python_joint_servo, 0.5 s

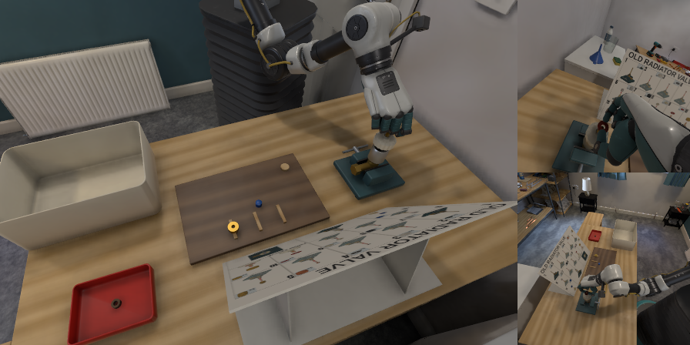R joints 42 6 92 -6 -91 37, 627 -297 172, 18 19 -96, 80 -60 3, 8, tips 18 30 106, 18 62 108, 6 44 68, -10 42 60, -22 41 54. Torso joints 301. Base. Camera 696 -821 584, -41 46 -79, 76 66 -1
arm.servo_j([0.739, 0.110, 1.610, -0.105, -1.582, 0.653])
arm.gripper.move(0.008)
arm.move_thumb(0.018, 0.030, 0.106)
arm.move_index(0.018, 0.062, 0.108)
arm.move_middle(0.006, 0.044, 0.068)
arm.move_ring(-0.010, 0.042, 0.060)
arm.move_little(-0.022, 0.041, 0.054)
torso.move(0.301)
base.move(0.000, 0.000, 0.000)

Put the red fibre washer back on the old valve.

arm.servo_j([0.718, 0.111, 1.601, -0.104, -1.552, 0.659])
arm.gripper.move(0.005)
arm.move_thumb(0.017, 0.031, 0.105)
arm.move_index(0.019, 0.058, 0.107)
arm.move_ring(-0.011, 0.042, 0.060)
arm.move_little(-0.021, 0.041, 0.054)
